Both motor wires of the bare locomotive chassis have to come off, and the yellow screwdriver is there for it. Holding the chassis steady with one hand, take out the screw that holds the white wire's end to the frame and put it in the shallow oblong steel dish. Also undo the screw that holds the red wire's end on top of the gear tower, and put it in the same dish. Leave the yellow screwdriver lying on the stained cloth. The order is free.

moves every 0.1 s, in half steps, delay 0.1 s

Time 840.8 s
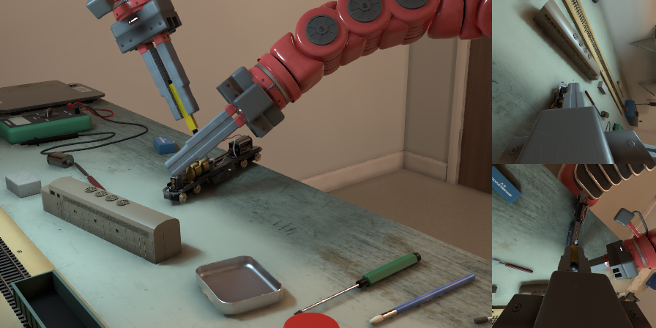C519 R480554448539590480581456462010e497470470 L475565425422557473439422512000e578519444

R504498501e496496499
hold
hold
hold
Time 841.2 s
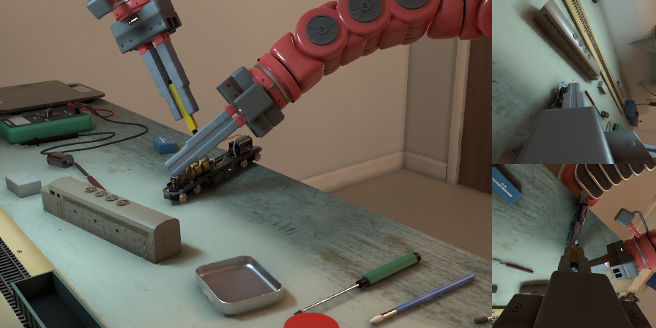C519 R480554448539590480581456462010e496469470 L475565425422557473439422512000e578519444

R506500499
R506502499e494494501
R506504499e489492501
R503504500e485492503
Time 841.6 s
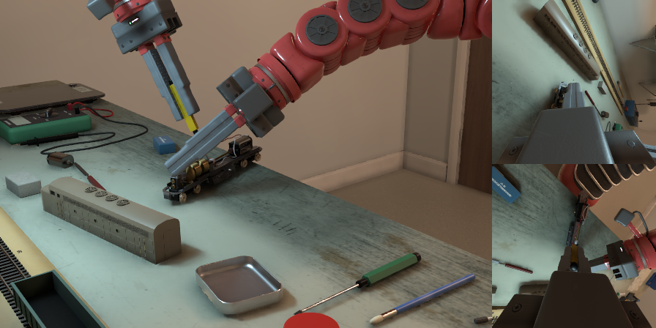C519 R480554448539590480581456462010e496468470 L475565425422557473439422512000e578519444

hold
hold
hold
hold
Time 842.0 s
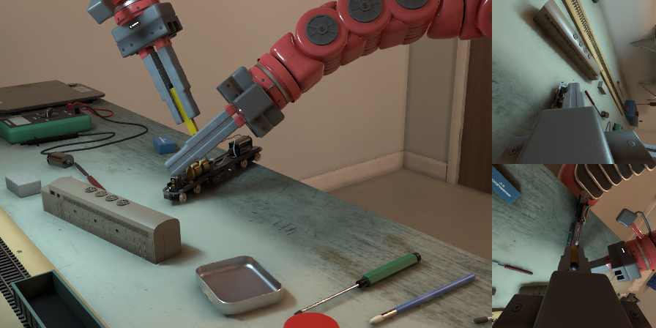C519 R480555448539590480581456462010e494466471 L475565425422557473439422512000e578519444

R503498500
hold
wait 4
R503500500
hold
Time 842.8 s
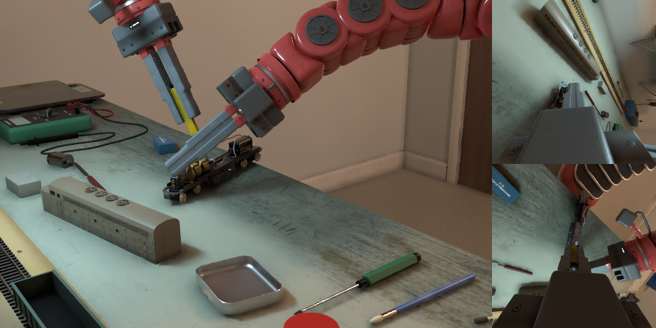C519 R480555448539590480581456462010e494466471 L475565425422557473439422512000e578519444

hold
hold
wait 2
R504498501
R504496501
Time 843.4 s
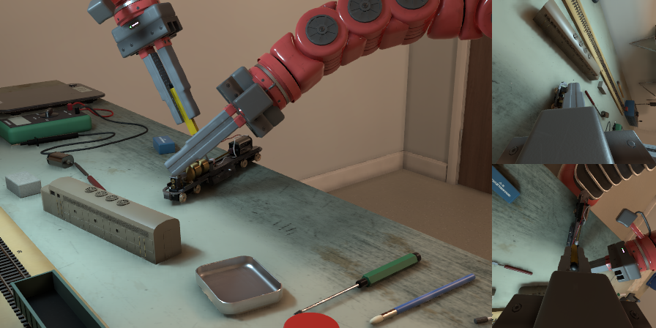C519 R480555448540590480581456462010e494467471 L475565425422557473439422512000e578519444

R506494502
R506492502
R506490505
R509492505
